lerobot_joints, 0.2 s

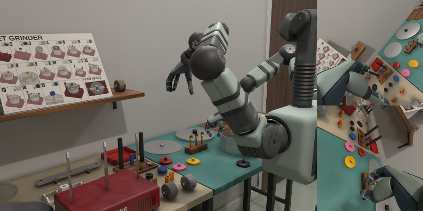R joints 143 19 46 124 34 7 -33, 467 -57 120, 12 -14 -98, 78 62 1, 21, tips 13 22 104, 20 56 105, 6 56 105, -8 34 55. L joints 170 40 64 107 84 -31 -28, 401 211 369, 0 0 -100, -100 0 0, 81, tips 13 10 103, 18 -89 104, 3 -89 105, -11 -90 102. Torso joints 628. Base. Camera -404 984 573, 75 -62 -23, -64 -77 -2
{"right_j1.pos": 143.1, "right_j2.pos": 19.3, "right_j3.pos": 46.4, "right_j4.pos": 123.6, "right_j5.pos": 34.4, "right_j6.pos": 7.0, "right_j7.pos": -33.0, "right_grip.pos": 26, "right_thumb_x.pos": 12.9, "right_thumb_y.pos": 22.5, "right_thumb_z.pos": 104.3, "right_index_x.pos": 19.6, "right_index_y.pos": 56.1, "right_index_z.pos": 104.9, "right_middle_x.pos": 5.6, "right_middle_y.pos": 56.1, "right_middle_z.pos": 105.3, "right_ring_x.pos": -8.3, "right_ring_y.pos": 33.9, "right_ring_z.pos": 55.1, "left_j1.pos": 170.0, "left_j2.pos": 39.7, "left_j3.pos": 63.7, "left_j4.pos": 107.2, "left_j5.pos": 83.9, "left_j6.pos": -31.3, "left_j7.pos": -28.4, "left_grip.pos": 100, "left_thumb_x.pos": 12.6, "left_thumb_y.pos": 10.3, "left_thumb_z.pos": 103.3, "left_index_x.pos": 17.7, "left_index_y.pos": -89.0, "left_index_z.pos": 104.3, "left_middle_x.pos": 3.3, "left_middle_y.pos": -89.5, "left_middle_z.pos": 105.3, "left_ring_x.pos": -10.6, "left_ring_y.pos": -90.1, "left_ring_z.pos": 102.1, "t1.pos": 627.7, "forward.pos": 0.0, "left.pos": 0.0, "turn_left.pos": 0.0}

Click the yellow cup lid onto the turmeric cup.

{"right_j1.pos": 141.1, "right_j2.pos": 6.5, "right_j3.pos": 51.0, "right_j4.pos": 117.1, "right_j5.pos": 42.3, "right_j6.pos": 7.8, "right_j7.pos": -16.3, "right_grip.pos": 26, "right_thumb_x.pos": 13.1, "right_thumb_y.pos": 22.8, "right_thumb_z.pos": 104.4, "right_index_x.pos": 19.6, "right_index_y.pos": 56.2, "right_index_z.pos": 104.9, "right_middle_x.pos": 5.6, "right_middle_y.pos": 56.2, "right_middle_z.pos": 105.3, "right_ring_x.pos": -8.3, "right_ring_y.pos": 34.0, "right_ring_z.pos": 55.1, "left_j1.pos": 169.9, "left_j2.pos": 39.9, "left_j3.pos": 63.8, "left_j4.pos": 107.6, "left_j5.pos": 83.8, "left_j6.pos": -31.2, "left_j7.pos": -28.2, "left_grip.pos": 100, "left_thumb_x.pos": 12.6, "left_thumb_y.pos": 10.3, "left_thumb_z.pos": 103.3, "left_index_x.pos": 17.8, "left_index_y.pos": -89.0, "left_index_z.pos": 104.3, "left_middle_x.pos": 3.3, "left_middle_y.pos": -89.5, "left_middle_z.pos": 105.3, "left_ring_x.pos": -10.6, "left_ring_y.pos": -90.1, "left_ring_z.pos": 102.1, "t1.pos": 629.2, "forward.pos": 0.0, "left.pos": 0.0, "turn_left.pos": 0.0}
